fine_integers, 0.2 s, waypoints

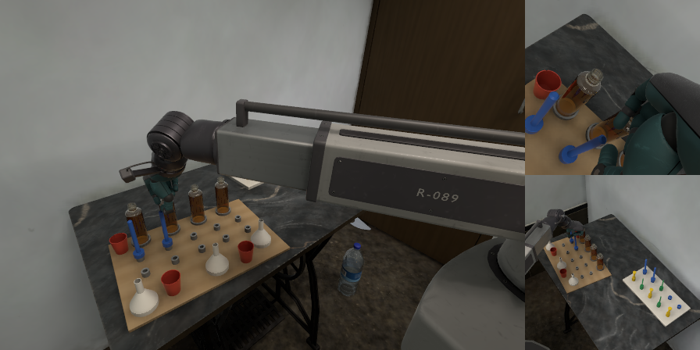R 569 471 130, -5 -2 -100, 97 24 -5, 6, tips 17 30 104, 18 66 105, 7 37 86, -8 32 78, -18 32 70. Base. Camera 14 492 499, 78 -40 -48, -45 -89 1
56935,47091,13032,-19219,-24519,688,604,1738,3008,10375,1785,6564,10455,670,3660,8624,-847,3168,7844,-1818,3219,7020,0,0,0

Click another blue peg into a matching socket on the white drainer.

56855,47170,9868,-19219,-24516,700,618,1737,2997,10376,1773,6576,10450,666,3591,8567,-848,3163,7818,-1802,3224,7051,-4,4,1
